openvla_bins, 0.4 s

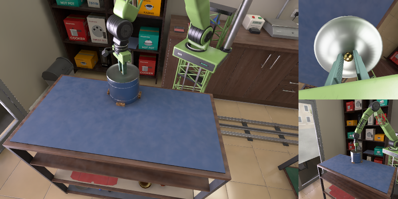R -145 -150 863, -6 69 72, -56 -62 55, 28. Base. Camera 1610, 6 -69 -72

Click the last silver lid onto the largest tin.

129 122 122 128 128 128 68 128 128 128
